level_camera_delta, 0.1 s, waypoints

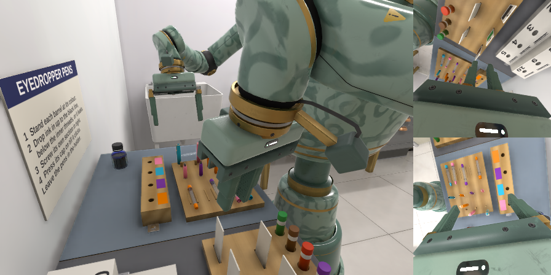R -75 193 589, 13 91 -40, -96 2 -27, 110. L 38 190 251, -14 96 22, -83 1 -56, 22. Base. Camera 367, 0 39 92, 100 0 0

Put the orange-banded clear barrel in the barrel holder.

R501505494500500501500 L500501499501499499500 B500500500
